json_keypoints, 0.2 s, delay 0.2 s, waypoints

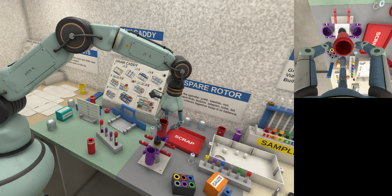R 333 -510 1072, 0 3 -100, 86 -51 -2, 53, tips 0 -39 147, 35 21 147, -20 12 143. Base. Camera -224 -674 1474, 81 39 -44, 47 -88 8
{"arm": {"points": [333.2, -514.4, 1191.8, 301.2, -491.6, 1072.6, 364.3, -528.9, 1071.0], "thumb": [0.0, -39.4, 146.6], "index": [35.2, 21.4, 146.9], "middle": [-20.4, 11.6, 142.8]}, "base": [0.0, 0.0, 0.000]}

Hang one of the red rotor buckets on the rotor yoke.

{"arm": {"points": [329.0, -561.1, 1151.8, 303.7, -543.0, 1032.3, 353.7, -572.5, 1031.3], "thumb": [0.0, -26.5, 143.7], "index": [24.1, 5.0, 142.6], "middle": [-19.6, 11.7, 142.4]}, "base": [-0.1, 0.4, 0.000]}
